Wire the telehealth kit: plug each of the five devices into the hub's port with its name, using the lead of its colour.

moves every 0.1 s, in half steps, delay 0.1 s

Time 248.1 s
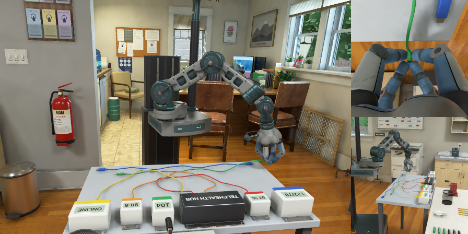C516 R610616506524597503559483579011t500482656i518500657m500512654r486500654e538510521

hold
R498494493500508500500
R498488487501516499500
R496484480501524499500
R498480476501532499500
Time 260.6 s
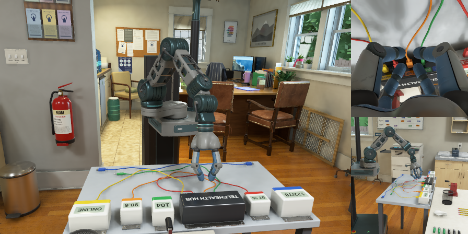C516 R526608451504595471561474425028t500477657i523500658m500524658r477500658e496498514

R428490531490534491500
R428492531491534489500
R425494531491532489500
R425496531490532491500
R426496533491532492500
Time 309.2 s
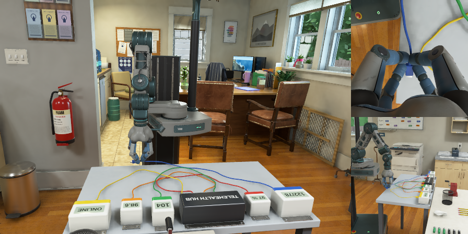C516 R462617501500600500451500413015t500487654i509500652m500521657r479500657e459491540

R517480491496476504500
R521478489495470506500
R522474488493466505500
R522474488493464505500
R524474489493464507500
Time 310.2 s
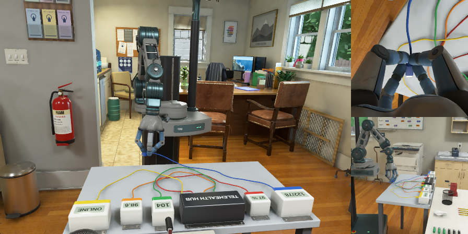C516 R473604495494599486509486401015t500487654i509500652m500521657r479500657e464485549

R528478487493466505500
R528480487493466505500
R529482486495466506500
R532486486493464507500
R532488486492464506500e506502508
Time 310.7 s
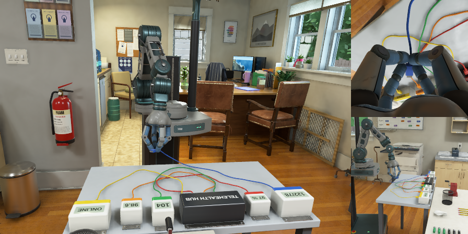C516 R481599491495597478541482410015t500487654i509500652m500521657r479500657e466483552

R536488487493466505500e507502507
R554488482493470502500e513502495
R577492473490476499500
R591500469490480496500
R596506469488480495500
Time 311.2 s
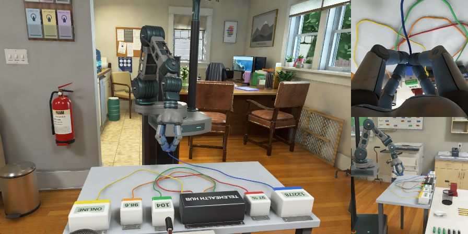C516 R496596486500595469564476427015t500487654i509500652m500521657r479500657e469484551

R599508469488480495500
R599508469488480495500
R599510469490480493500
R596514466491482495500
R590522458501488499500
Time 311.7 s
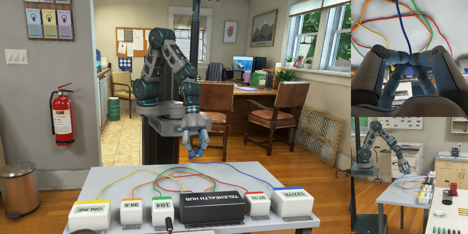C516 R523599477511592462575467443015t500487654i509500652m500521657r479500657e481487541

R583532448516492504500e562540429
R567546436526496507500
R548554433529498510500
R536552438526498510500
R526542448521500506500
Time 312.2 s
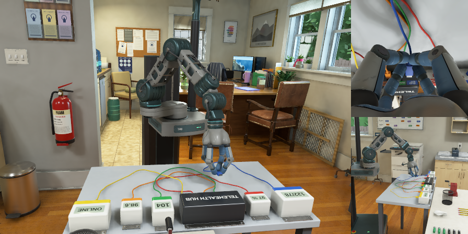C516 R542610462507598480580483442015t500487654i509500652m500521657r479500657e499499520

R517530455517500505500
R511524458514500505500
R510520460514500505500
R506516464512500505500
R502508477506500503500
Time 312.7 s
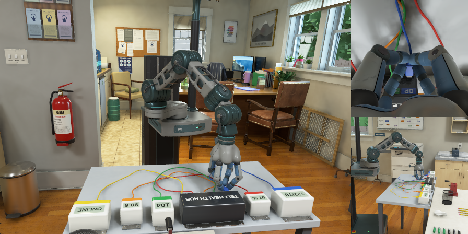C516 R546618451501600496580497441015t500487654i509500652m500521657r479500657e509510502

hold
hold
hold
hold
hold
hold
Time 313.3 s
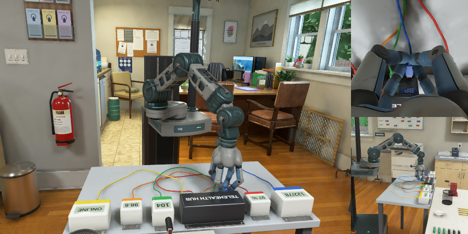C516 R546618449500600497580498441015t500487654i509500652m500521657r479500657e510513499

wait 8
R501500490
R502500480
R503500481
R504500487
R501500493
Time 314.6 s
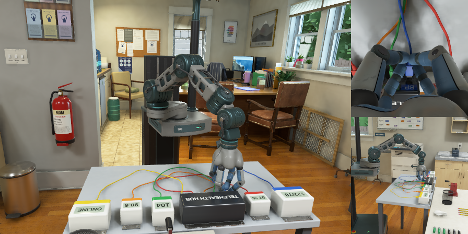C516 R546618446500600498580498441015t500487654i509500652m500521657r479500657e511514497

R500500492
R501498493
R501498493499500499500
R502500491491500498500
R501500490486500498500
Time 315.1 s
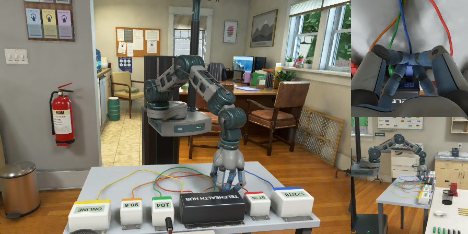C516 R546618445500600497580498441015t500487654i509500652m500521657r479500657e511515496

R501500487483500498500
R502500486484500496500
R502498483486500498500
R502498480487502499500
R503498476489502498500
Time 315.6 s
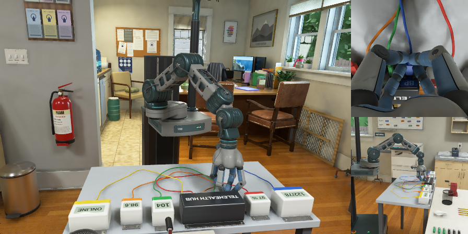C516 R547619443502599485581490442015t500487654i509500652m500521657r479500657e511513500

R502500480489500498500e496504507
R501496487m500485493e493504510
R501496493
R500498497
R500498500
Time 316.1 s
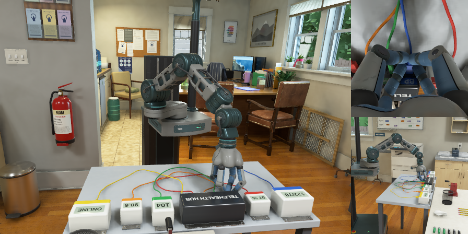C516 R547619443503598481581486442015t500487654i509500652m500521657r479500657e510513502

R500498500
hold
hold
hold
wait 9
Ri497500499
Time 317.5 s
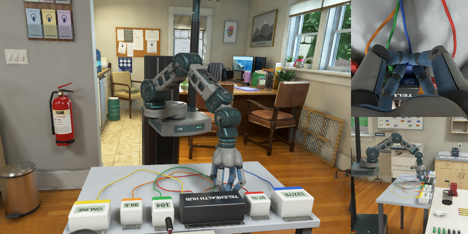C516 R547619443503598480580486442015t500487654i509500652m500521657r479500657e509513503

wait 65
Rt500501500i499500499m500487494r513500494
R500500500500500500500t500494502i507500502m500495497r505500497
Rt500488504i515500505m500503500r497500500
R500500503t500487503i517500505m500505500r495500500
Ri516500505m500505501r495500501
Ri508500502m500504500r496500500
R500500503i502500501m500502500r498500500
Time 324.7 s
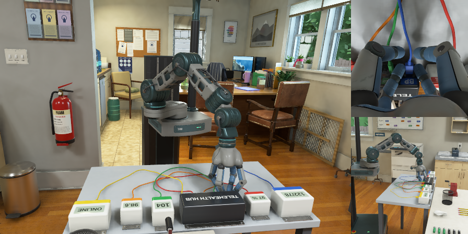C516 R547619443503598480580486442034t500473657i527500657m500526658r474500658e509513503

R499498504m500501500
R499492504i499500500m500499500r501500500
R497482506t500503500i496500500m500496500r504500500
R495470509499500499500t500503499i494500498m500495498r505500498
R483462509497500500500t500502500i497500500m500497500r502500500
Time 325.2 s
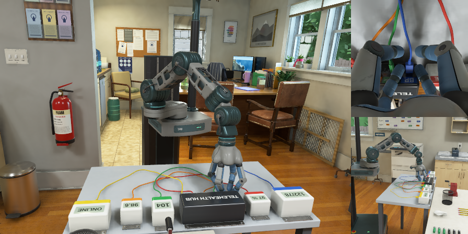C516 R546616444503598480580485442032t500474657i526500658m500526657r474500657e508510505

R450470501494502500500t500503499i494500498m500495498r505500498
R420484492493502499500t500499500i501500500m500501500r499500500
R403494487493500499500t500500501m500501501r499500501
R405498488493500499500
R423500489493500499500
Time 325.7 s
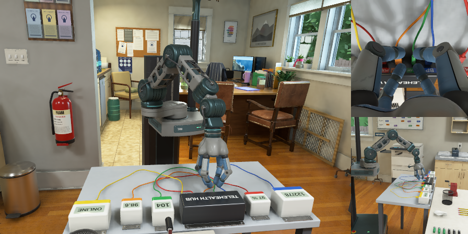C516 R531611443504597474580482442029t500476657i523500657m500523657r477500657e498505509

R442506490
R464518489
R484528491
R495530493e500520492
R500526494
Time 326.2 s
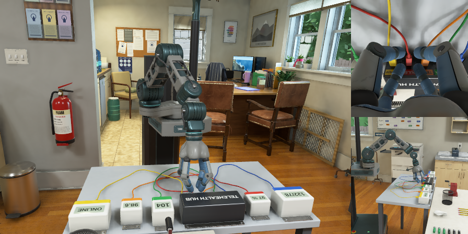C516 R517614440504596472580480443029t500476658i524500657m500524658r476500658e491505508

R500524497
R503520500
R501512501
hold
R500500500
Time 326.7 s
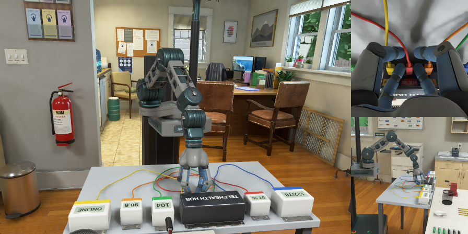C516 R517620440504596472580480443029t500476658i524500657m500524658r476500658e491509506

Rt500506500i495500501m500495500r505500500
Ri491500501
Rt500506500i495500500m500495500r506500500
Rt500503499i497500499m500498499r502500499
R500500500t500505498i495500497m500492497r508500497
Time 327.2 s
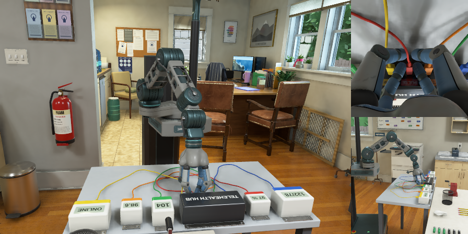C516 R517620440504596471580480443020t500482658i518500658m500521658r479500659e491509506

Rt500508496i489500495m500487494r513500494
Rt500511495i485500493m500482492r518500492
R500500500m500482492r517500492
Ri491500495
hold
R500500497
hold
R500498497
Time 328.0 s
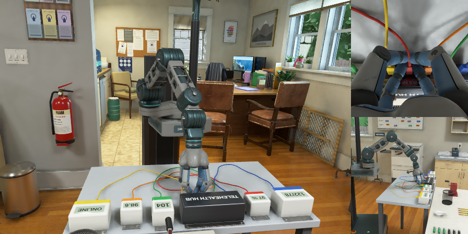C516 R518620439504596472580480443013t500487656i510500654m500520658r481500658e492509506

R500498494
R501500493
R501500490
R501500487
hold
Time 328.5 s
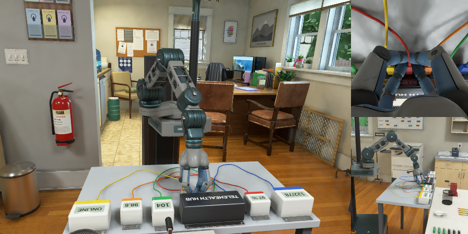C516 R518620439504596472580480443013t500487656i510500654m500519658r481500658e492509505

R502500486
R501498487497502500500
hold
R501500490
R501500493
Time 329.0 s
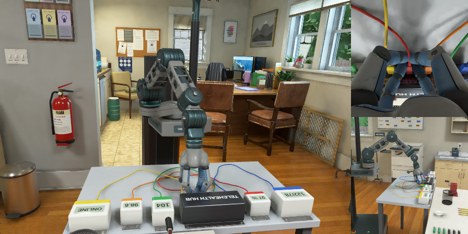C516 R518620439504596472580480443013t500487656i510500654m500519658r481500658e492509505

R500500494499500499500
R500500494
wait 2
R500500497t500505497i494500496m500485492r514500492
R500500500t500498499i502500500m500493496r506500496
R500500500500500500500t500490501i512500502m500503498r497500499
